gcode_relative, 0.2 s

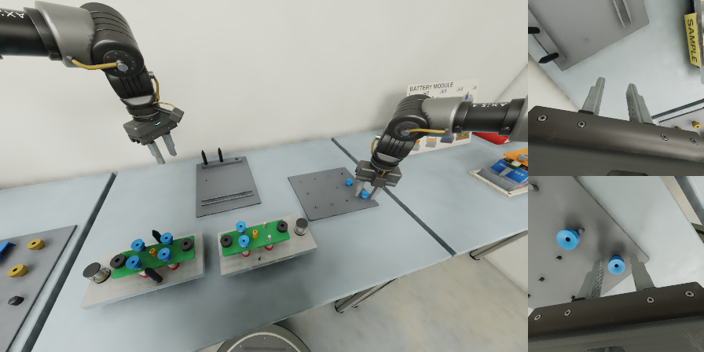R 545 -340 890, 0 0 -100, -28 -96 0, 40. L 550 299 1040, 0 0 -100, -92 39 0, 34. Base. Head 1 43. Camera 133 2 1352, 73 1 -68, 2 -100 0

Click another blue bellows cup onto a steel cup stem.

T1 G91 G1 X0.0 Y0.0 Z0.0 A0.0 B0.0 C0.0 S3.3
